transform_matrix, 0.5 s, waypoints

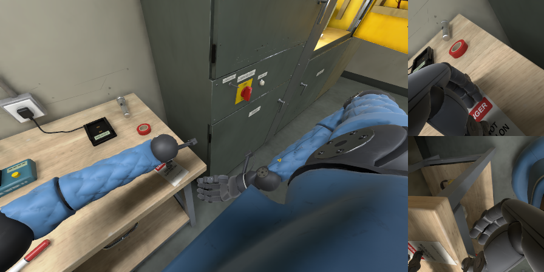R 307 -213 1, 71 71 0, 0 0 -100, 32, tips 17 23 123, 26 71 125, 6 71 125, -15 71 121. L 467 -162 17, 1 0 -100, -100 5 -1, 31, tips 17 -24 123, 26 -72 125, 6 -72 125, -15 -73 121. Camera 108 -54 515, 52 -45 -72, -65 -76 0
right matrix: 0.705 0.002 0.709 0.307 -0.709 -0.002 0.705 -0.213 0.003 -1.000 0.000 0.001; gripper: 0.032; thumb: 0.017 0.023 0.123; index: 0.026 0.071 0.125; middle: 0.006 0.071 0.125; ring: -0.015 0.071 0.121
left matrix: -0.053 -0.999 0.007 0.467 -0.999 0.053 -0.004 -0.162 0.003 -0.007 -1.000 0.017; gripper: 0.031; thumb: 0.017 -0.024 0.123; index: 0.026 -0.072 0.125; middle: 0.006 -0.072 0.125; ring: -0.015 -0.073 0.121

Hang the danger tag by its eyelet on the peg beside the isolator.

right matrix: 0.705 0.002 0.709 0.307 -0.709 -0.002 0.705 -0.213 0.002 -1.000 0.000 0.001; index: 0.025 0.071 0.125; ring: -0.015 0.072 0.121
left matrix: -0.053 -0.999 0.005 0.409 -0.999 0.053 0.001 -0.167 -0.001 -0.005 -1.000 0.014; gripper: 0.037; thumb: 0.016 -0.018 0.124; index: 0.026 -0.071 0.125; ring: -0.015 -0.072 0.121
